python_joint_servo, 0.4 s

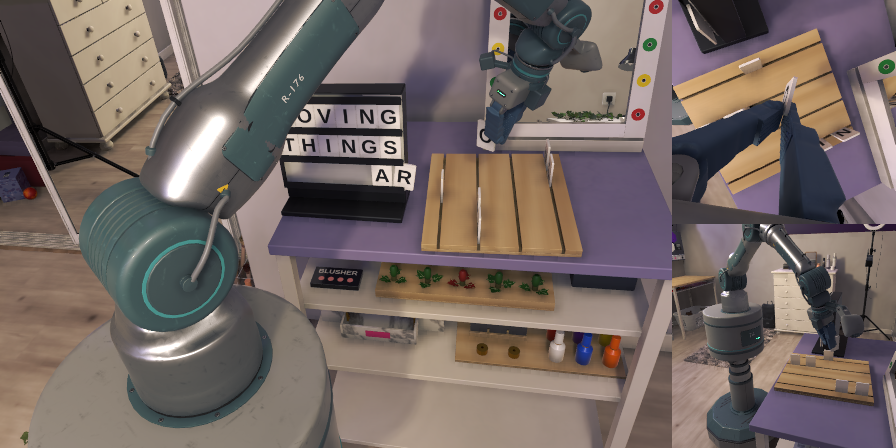R joints 13 49 73 25 60 76, 707 -69 139, 8 35 -93, 97 -22 0, 3. Torso joints 162. Camera -179 -437 638, 60 54 -58, 61 -79 -11
arm.servo_j([0.234, 0.863, 1.278, 0.431, 1.039, 1.334])
arm.gripper.move(0.003)
torso.move(0.162)

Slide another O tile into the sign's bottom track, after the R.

arm.servo_j([0.232, 0.833, 1.374, 0.398, 1.084, 1.052])
arm.gripper.move(0.000)
